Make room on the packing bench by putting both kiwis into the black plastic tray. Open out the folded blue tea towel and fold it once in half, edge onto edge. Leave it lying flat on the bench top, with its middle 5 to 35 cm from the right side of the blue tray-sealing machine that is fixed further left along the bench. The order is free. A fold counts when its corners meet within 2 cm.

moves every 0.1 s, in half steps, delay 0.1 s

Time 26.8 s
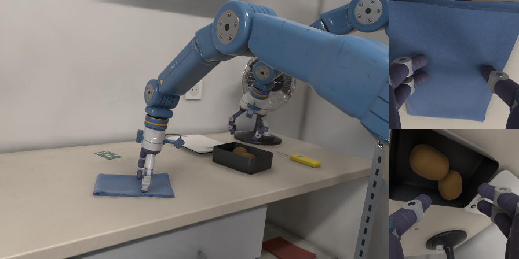C513 R542563550486593535405477523058t500462646i512537647m488537647e602468475 L471588487488599499522502402066t500542646i512459647m488459646e523488428

R494482434439508512500 L560512496501448489500t500500499
R494486436439510512500 L556510497503452490500
R490496435441508515500 L553508500505454491500
R486512433448506520500 L548506496504458492500
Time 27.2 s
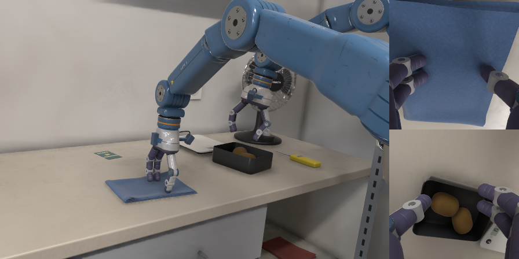C513 R540559536478597494410482539058t500462646i512537647m488537647e606469480 L482588488495600498556501417066t500541645i512458647m488459646e527485430

R480524432450504526500 L539506495502468493500
R475528431451504528500 L529506495502478496500
R473532430451506528500 L519506495502486496500t500502501i500501500
R473532432452506530500
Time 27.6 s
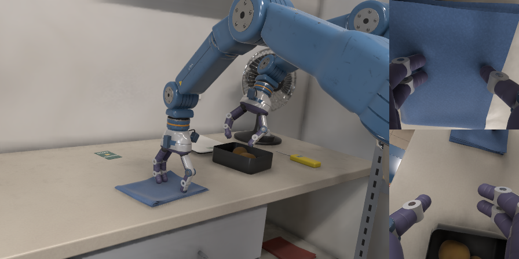C513 R534562521461584462414483548058t500462646i512537647m488537647e607474486 L489588489499600500574501433066t500541645i512458647m488459646e530482430

R473530435454504528500 L506492495m500501501
R473532435452504530500 L506472495t500503501
R474534444464504523500 L512456486506502495500i500501500
R479534453 L522450470516502485500t500499500
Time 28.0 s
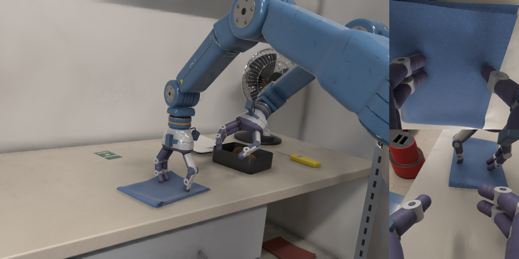C513 R526568507445556439420484558058t500462646i512537647m488537647e605485490 L490586489500600500576500435067t500543646i512458647m488459647e531480429

R480534458 L528458458522500480500
R478536462 L529474452524500479500
R476538466 L521488466518502484500
R478538469 L510496487508502491500
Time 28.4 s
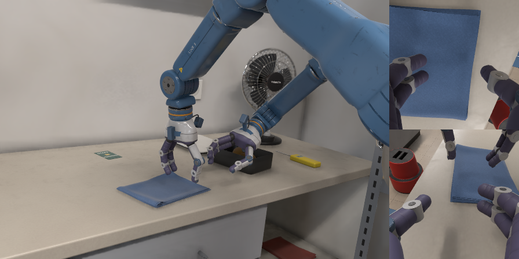C513 R521576499442550436421484559058t500462646i512537647m488537647e601493489 L496578482512598515576500435066t500542646i512459647m488459647e529467420

R487528477498500501500
hold
R504498492
R504494492500500500500
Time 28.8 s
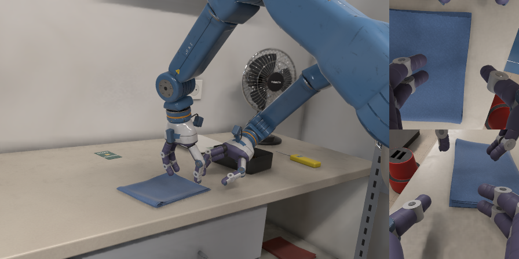C513 R517583496442549435421485559058t500462646i512537647m488537647e598499487 L496578481516597518575500434066t500542646i512459647m488459647e527466418

hold
hold
hold
R507496492
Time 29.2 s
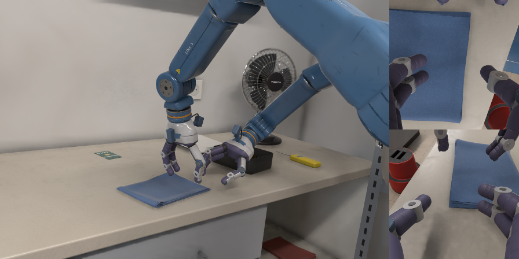C513 R517583496442549435421485559058t500462646i512537647m488537647e598499487 L496578480516597518575500434066t500542646i512459647m488459647e527466418

L505496496
hold
hold
hold
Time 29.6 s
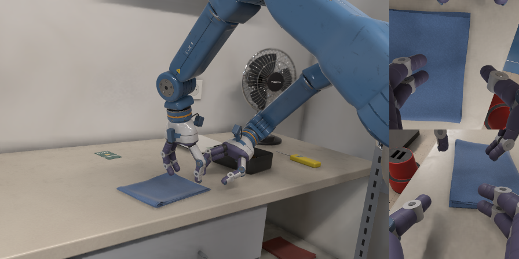C513 R517582496442549435421485559058t500462646i512537647m488537647e598499487 L497578480516597518575500434066t500542646i512459647m488459647e528465418

R504500489t500507500i500493500m500493500 Lt500493500i500507500m500507500
R505502486t500512500i500488500m500488500 L505498496t500488500i500512500m500512500
R506504485t500512500i500488500m500488500 L508502497t500488499i500512500m500512499
R506502485t500503499i500498499m500498499 L512508499t500488499i500512500m500513499
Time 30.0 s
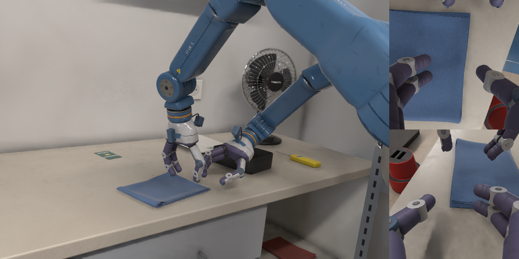C513 R517584495442549435421485559039t500472646i512528647m488528647e598499487 L497578480516597518575500434047t500532646i512468647m488469647e528465418

R505502484t500506498i500496499m500495499 L513510500t500488500i500512500m500513500
R503502485t500502500i500499500m500498500 L513510500500498500500t500489500i500512500m500512500
R505502486t500506499i500496500m500495500 L513510500t500495500i500505500m500504500
R506502485t500507498i500495499m500495499 L513510497t500492497i500507498m500507498
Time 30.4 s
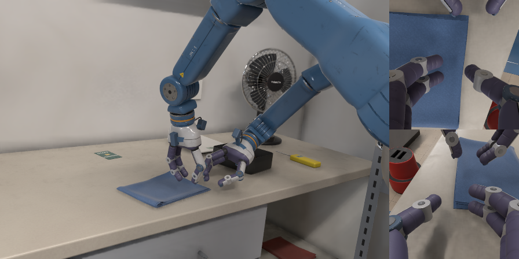C513 R517585493442549435421485559032t500476645i512525646m488525646e597499487 L499580481516597518576500435023t500521645i512480647m488481647e529466419

R505502486t500500501i500497500m500498500 L513508497t500496500i500505500m500504500
R505502486t500501500i500499500m500499500 L513508500t500492497i500507498m500507498
R505502486t500497502i500500501m500501501 L513510500t500482493i500514495m500514495
R505502486 L513510500t500497499i500503499m500503499
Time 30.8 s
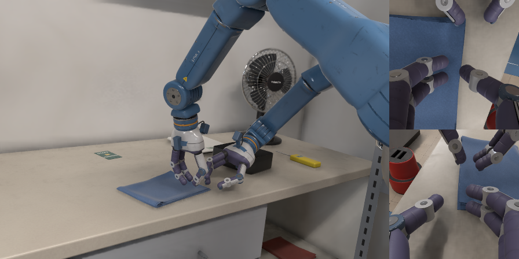C513 R517586491442549435421485559027t500478645i512522646m488522646e597499486 L501583481516597518576500435004t500510642i512489644m488489644e530468421

R503504488 L513510500t500491497i500508498m500508498
R504504489t500499500 L513508500t500510505i500493503m500493503
R504504492 L513508500i500494503
R504506492 L513510500
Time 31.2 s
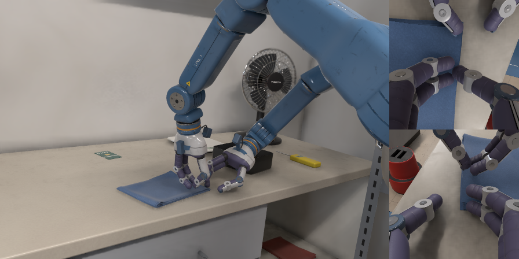C513 R517588490442549435421485559029t500477646i512522647m488523647e596500486 L503585482516597518576500435001t500509643i512490645m488491645e531468422

L509510498
L505510496
R502502493m500499500 L498506494
L494502489
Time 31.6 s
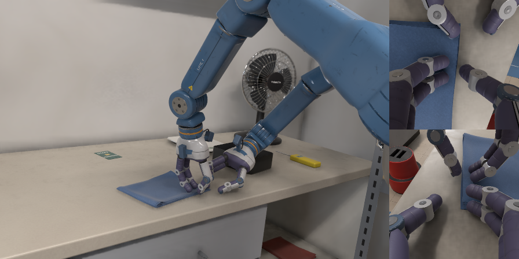C513 R517588490442549436421484559029t500476646i512522647m488523647e596501486 L504588482516597518576500435012t500515645i512486647m488486646e531470424

L492500486m500499501
Rm500499500 L492500486
L495500491m500499501
hold
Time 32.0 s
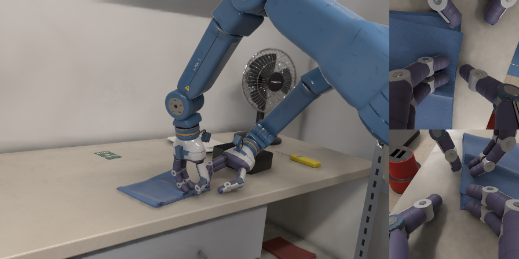C513 R517588490442549436421484559029t500476646i512522647m488523646e596501486 L502587480516597518576500435012t500515645i512486647m488486646e529469422

Lm500498501
hold
L502500496
L497500487
L493502478
L492502473
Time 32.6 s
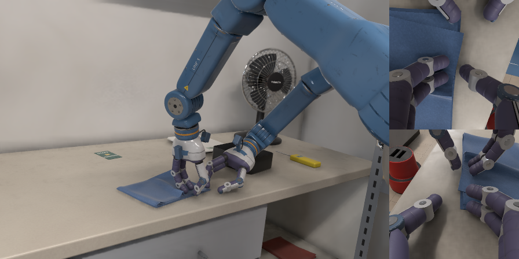C513 R517588491442549435421484559029t500476646i512522647m488523646e596501486 L501587478516597518576500435013t500515645i512486647m488485647e527469420

L492502473
L492502473500498500500
Rm500498500 L492502473
L491502472
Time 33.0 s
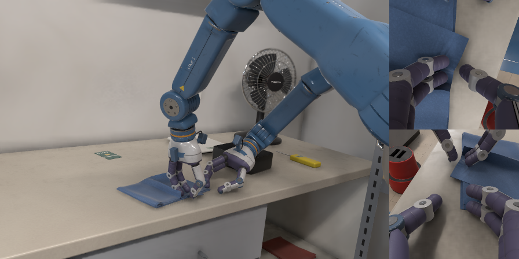C513 R517588490442549435421484559029t500476646i512522647m488523646e596501486 L499587473515597519576500435013t500515645i512486647m488484647e525467418

L492502473m500501500
L497502482
L499502493
hold
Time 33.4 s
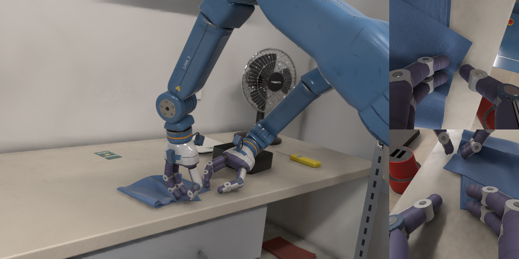C513 R517588490442549436421484559029t500476646i512522647m488523647e596501486 L498587469515597519576500435013t500515645i512486647m488485647e522466414

hold
L505502509
L510502520
L515502526
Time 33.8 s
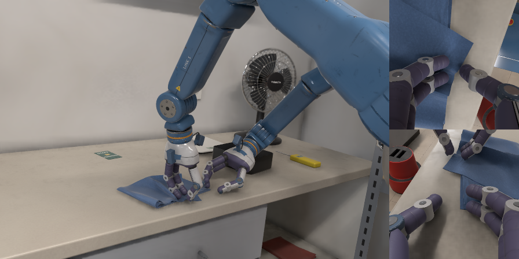C513 R517588490442549436421484559029t500476646i512522647m488523647e596501486 L498587470515597519576500435012t500515645i512486647m488487646e523466415

L516502528m500499501
L515500526m500498501
L515500526
L515500529
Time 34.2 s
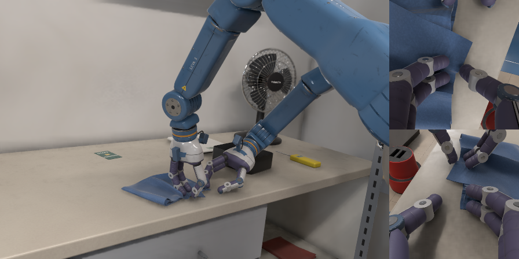C513 R517588490442549436421484559029t500476646i512522647m488523647e596501486 L501587476515597518576500436012t500515645i512486647m488487646e527468419

L515500526m500497501
L512502516m500496502
hold
hold
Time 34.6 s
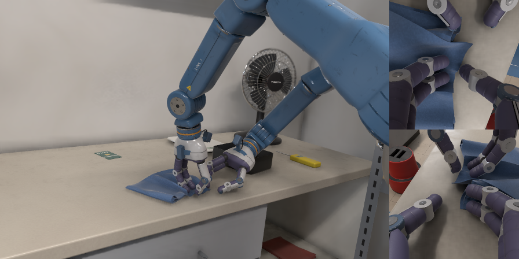C513 R517588490442549436421484559029t500476646i512522647m488523647e596501486 L503587480515597518576500435012t500515645i512486647m488487646e530469423

hold
Lm500496501
L502500499t500506500i500494500m500489501
L502492499t500510500i500490500m500484501
L500480497m500483501
L500466497499492498500
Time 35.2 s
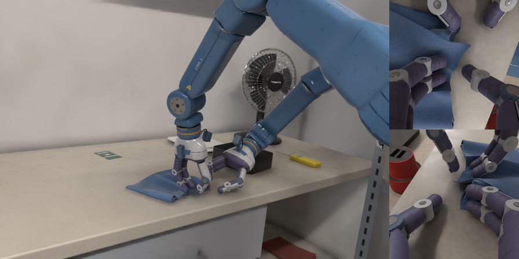C513 R517588491442549436421484559029t500476646i512522647m488523647e596501486 L503587480515597518576500435022t500520645i512481647m488480647e530469422

L502458499497480500500m500500499
L512462503491458502500m500505499
L522472506486434501500m500506499
Rm500499501 L526484508483420501500
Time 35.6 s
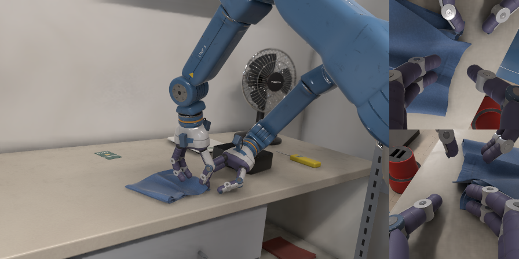C513 R517588491442549436421484559029t500476646i512522647m488522646e596501486 L503579480512598518586498449034t500525645i512476647m488472647e534464421

L523492507483414501500
L521496507481412502500
L519498505483418501500
L517500502486430501500
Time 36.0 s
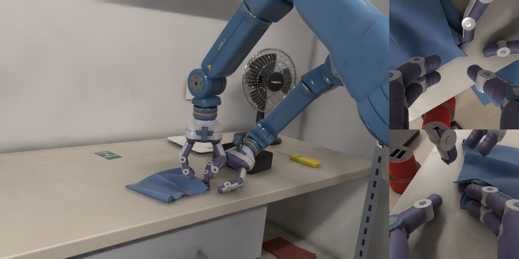C513 R517588491441549436421484559029t500476646i512522647m488522647e596501486 L507577482502600508599497510032t500525645i512476647m488476646e544463425

Rm500499500 L512498503490446500500
R504502492 L508498501494468499500
hold
Rm500499499
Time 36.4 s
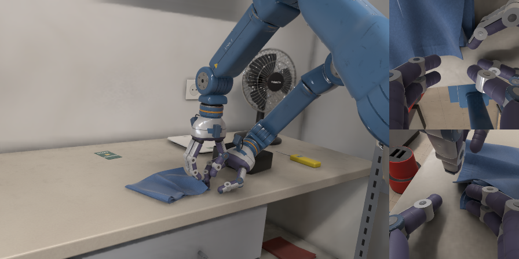C513 R517588491441549436421484559029t500476646i512522647m488522647e596501486 L509577483500600500587500549032t500525645i512476647m488476646e548465428

L504500499500500500500
hold
hold
L507512499
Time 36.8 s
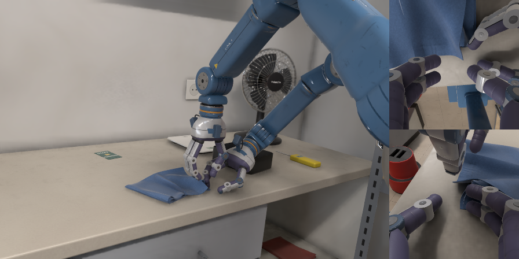C513 R517588491442549436421484559029t500476646i512522647m488523646e596501486 L509577483499600500587501550032t500525645i512476647m488476646e548465428

L507526502
L508530504
L507528502
L506524501
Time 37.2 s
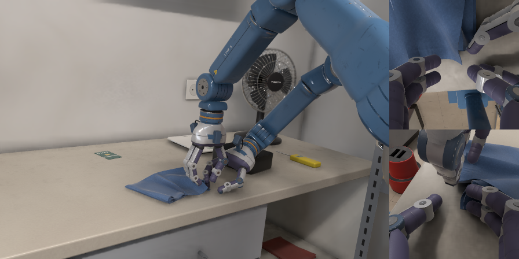C513 R517588491442549435421484559029t500476646i512522647m488523646e596501486 L510582483499600500587501549032t500525645i512476647m488476646e547468430

L504518499
L504516499
L504512499
Rm500498501 L504508499
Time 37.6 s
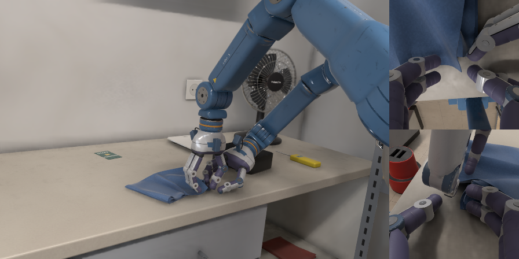C513 R517588490442549435421484559029t500476646i512522647m488523646e596501486 L510587484499600500587501549032t500525645i512476647m488476646e546471431

hold
hold
hold
Lt500496500i500505500m500505500
L503498500
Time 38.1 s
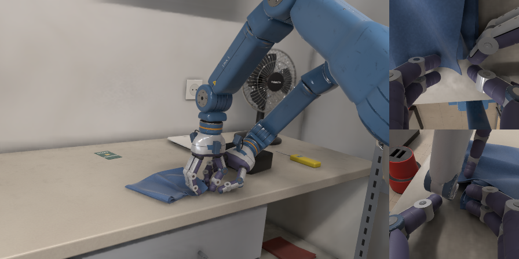C513 R517588491441549436421484559029t500476646i512522647m488522647e596501486 L510588484499600500587501549032t500525645i512476647m488476646e546471432

L501498502t500496500i500505500
Rm500499499 Lt500496500i500505500m500505500
L503498500t500496500i500505500m500505500
Lt500496500i500505500
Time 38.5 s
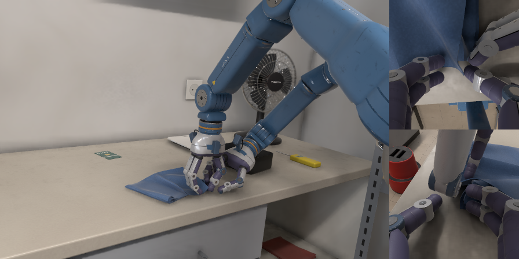C513 R517588491441549436421484559029t500476646i512522647m488522647e596501486 L510588484499600500587501550022t500520645i512481647m488481646e545472432

Lt500496500i500505500m500505500
Lt500496500i500505500m500505500
Lt500496500i500505500m500505500
Rm500498500 Lt500496500i500505500m500505500
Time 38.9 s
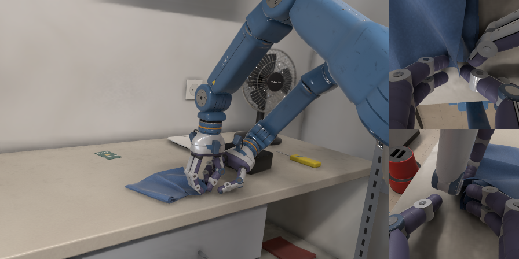C513 R517588491442549435421484559029t500476646i512522647m488523646e596501486 L509588484499600500587501549012t500515645i512487647m488486647e545472432

Lt500496500i500505500m500505500
Lt500496500i500506500m500505500
Lt500496500i500506500m500505500
Lt500496500i500506500m500505500
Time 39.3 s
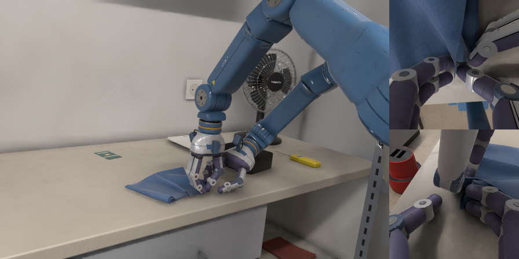C513 R517588491442549435421484559029t500476646i512522647m488523646e596501486 L509588484499600500587501549000t500510645i512494647m488493647e545472432

Lt500496500i500506499m500505500
Lt500495500i500505499m500505500
Lt500494500
Lt500493499i500504498
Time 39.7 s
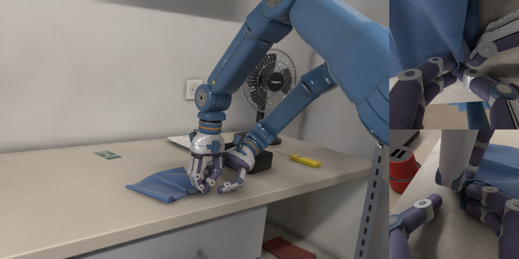C513 R517588491442549435421484559029t500476646i512522647m488523646e596501486 L509588484499600500587501549000t500508646i512495648m488498647e545472432

Rm500498501 Lt500490495i500511495m500508496
Lt500482489i500519491m500515492
L503498498t500475484i500524487m500520489
L502486496t500476486i500523488m500518490
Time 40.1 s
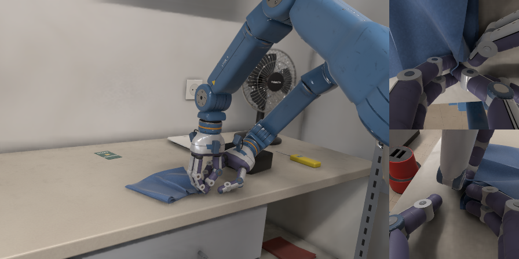C513 R517588491442549436421484559029t500476646i512522647m488522647e596501486 L509588484499600500587501549000t500506646i512495648m488500646e545472432

Rm500498500 L497472492
L492462486t500478487m500516491
Rm500499499 L488458481
L484456479
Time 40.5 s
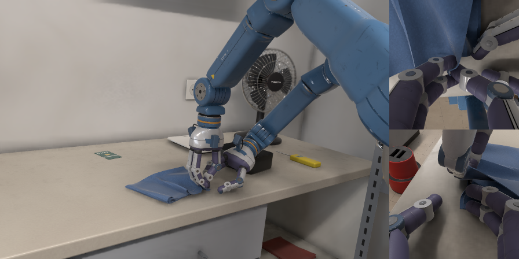C513 R517588491441549436421484559029t500476646i512522647m488522647e596501486 L508581482499600500587501549000t500504645i512496648m488502646e545466428

L484458479
L492474486
L499490496
hold
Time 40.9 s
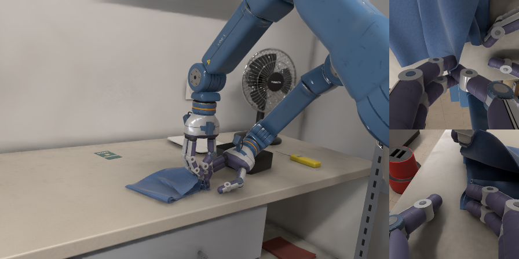C513 R517588490442549436421484559029t500476646i512522647m488523646e596501486 L504575479500600500587500549000t500504645i512496648m488502646e544463425

hold
hold
R506490498 L480468475500494500500
R507480502 L456436453500490500500
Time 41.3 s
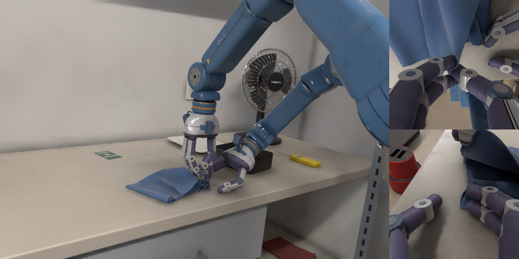C513 R517588491442549435421484559029t500476646i512522647m488523646e596501486 L504574479499600500587501550000t500504645i512496648m488502646e544463425

R503472508 L447426442500488500500
R502472509m500501500 L449428441500488500500
R502480506 L449432441499488498500
L447448445498486501500
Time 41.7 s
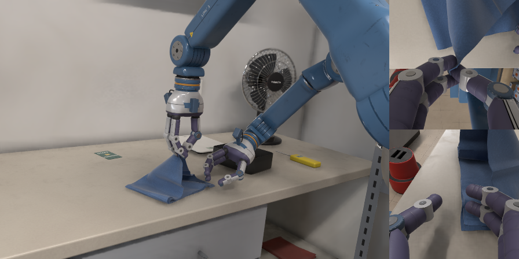C513 R517584494442550435421485559029t500476646i512522647m488522646e598499487 L491557466501600501581499558000t500504645i512496648m488502646e535452408

L444482444498488501500
L442518444498490501500
L442542444498490501500
L440552443498490501500
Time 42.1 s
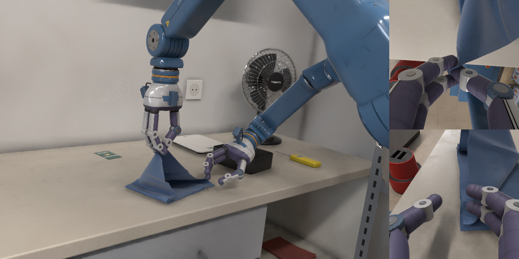C513 R517584494442549435421485559029t500476646i512522647m488523646e598499487 L478559455501600501576499565000t500504645i512496648m488502646e523453398

L443554443498490501500
L443554443498490501500
L442554441498490501500
L446552443500490503500
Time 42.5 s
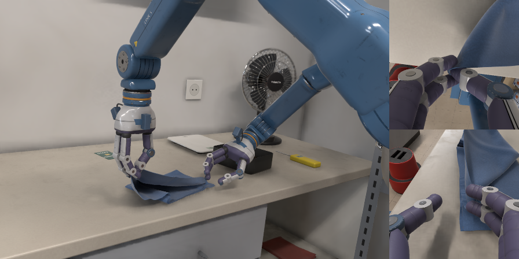C513 R517584494442549435421485559029t500476646i512522647m488523646e598499487 L466571444501600500571499570000t500504645i512496648m488502646e510462391

L467532460
hold
L502498493
hold
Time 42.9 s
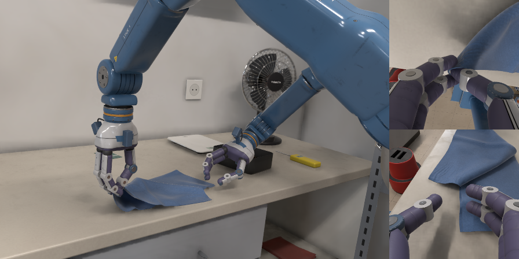C513 R517584494442550435421485559029t500476646i512522647m488523646e598499487 L461575439501600501570499572000t500504645i512496648m488502646e506465388

hold
hold
R503494490 L500498490
hold
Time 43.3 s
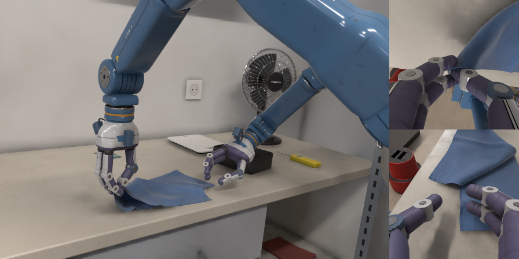C513 R517584494442549435421485559029t500476646i512522647m488523646e598499487 L461576440500600500570500571000t500504645i512496648m488502646e506465388

L501496492498498501500
hold
hold
hold
R494500499504500505500t500505500i500496500m500496500 L496504488
